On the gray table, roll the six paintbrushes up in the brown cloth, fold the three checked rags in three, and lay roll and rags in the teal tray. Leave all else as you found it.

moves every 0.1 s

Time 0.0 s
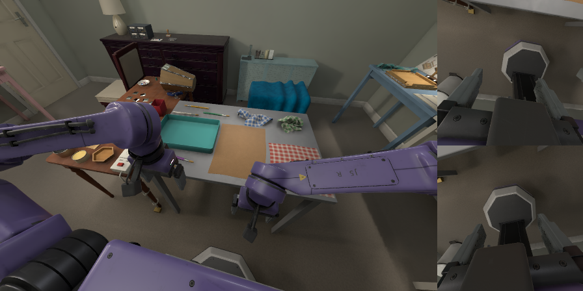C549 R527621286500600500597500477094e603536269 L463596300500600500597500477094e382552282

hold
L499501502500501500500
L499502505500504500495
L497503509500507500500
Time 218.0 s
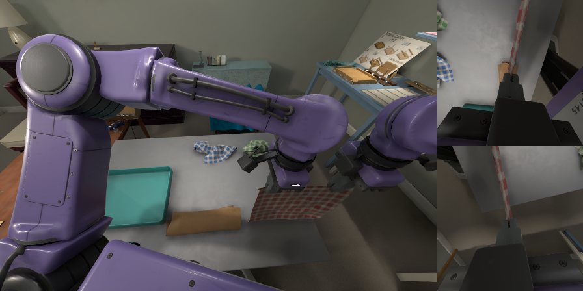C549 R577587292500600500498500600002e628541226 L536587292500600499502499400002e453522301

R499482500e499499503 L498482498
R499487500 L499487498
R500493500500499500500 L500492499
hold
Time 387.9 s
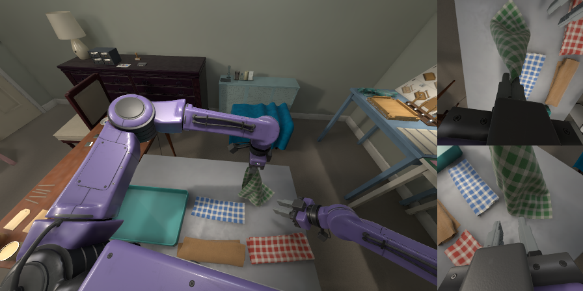C549 R561652303444571544562500578030e636573219 L535624328500600500486500401005e453552318

hold
hold
hold
hold
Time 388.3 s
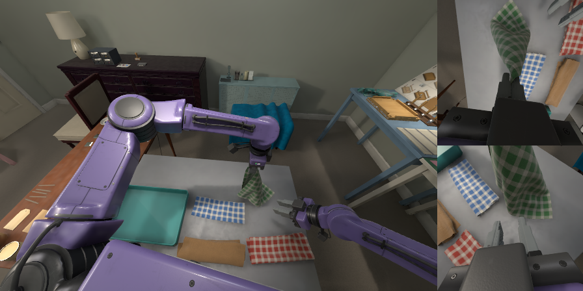C549 R561652303444571544562500578030e636573219 L535624328500600500486500401005e453552318

hold
hold
hold
hold
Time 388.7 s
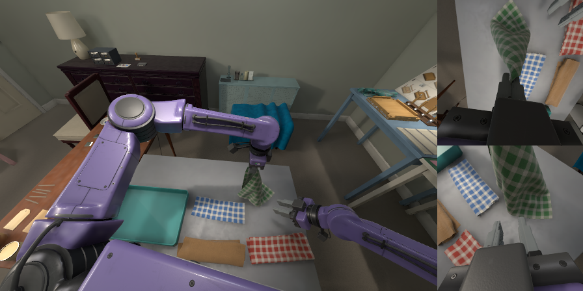C549 R561652303444571544562500578030e636573219 L535624328500600500486500401005e453552318

hold
hold
hold
hold
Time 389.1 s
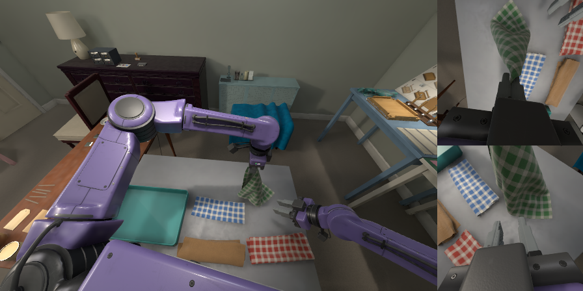C549 R561652303444571544562500578030e636573219 L535624328500600500486500401005e453552318

hold
hold
hold
hold
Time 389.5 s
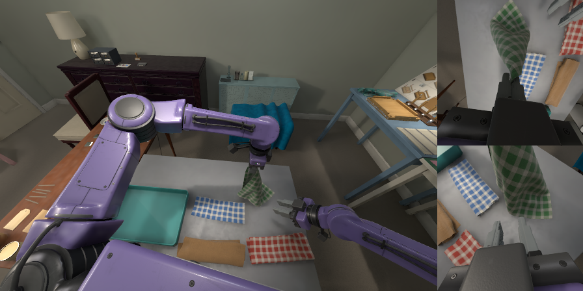C549 R561652303444571544562500578030e636573219 L535624328500600500486500401005e453552318

hold
hold
hold
hold
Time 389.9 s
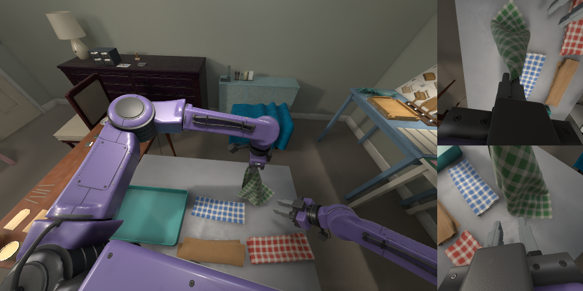C549 R561652303444571544562500578030e636573219 L535624328500600500486500401005e453552318

hold
hold
hold
hold
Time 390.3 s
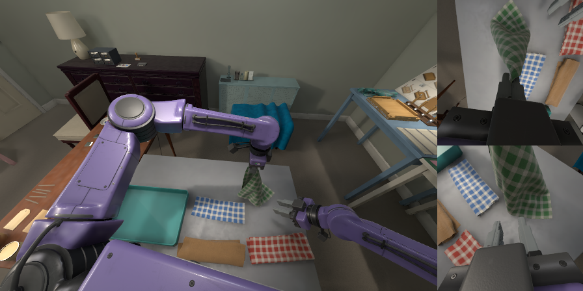C549 R561652303444571544562500578030e636573219 L535624328500600500486500401005e453552318

hold
hold
hold
hold
hold
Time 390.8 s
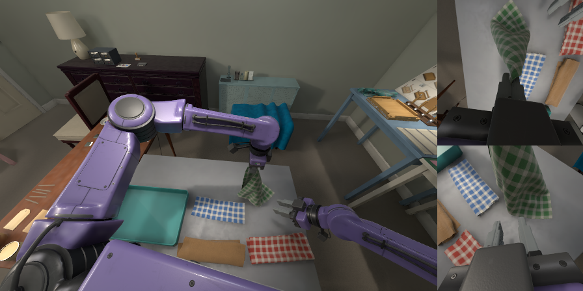C549 R561652303444571544562500578030e636573219 L535624328500600500486500401005e453552318

hold
hold
hold
hold
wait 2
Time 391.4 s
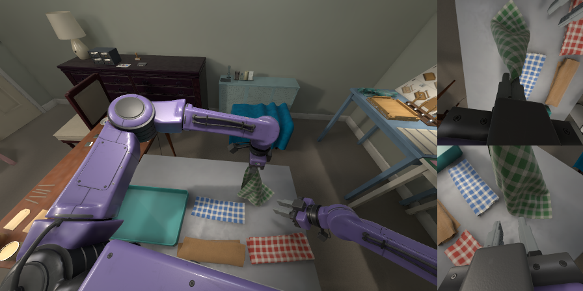C549 R561652303444571544562500578030e636573219 L535624328500600500486500401005e453552318

hold
hold
hold
hold
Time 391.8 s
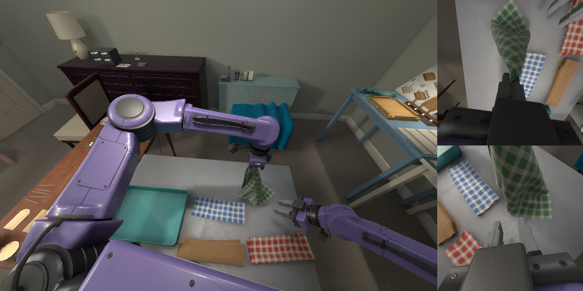C549 R561652303444571544562500578030e636573219 L535624328500600500486500401005e453552318

hold
hold
hold
hold
hold
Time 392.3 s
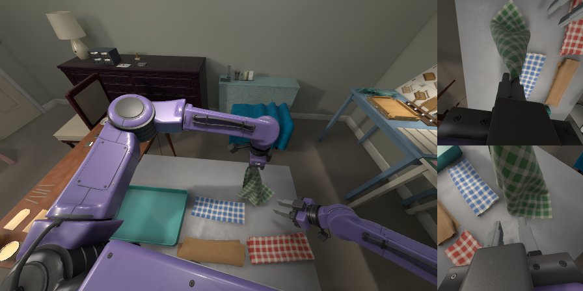C549 R561652303444571544562500578030e636573219 L535624328500600500486500401005e453552318

hold
hold
hold
hold
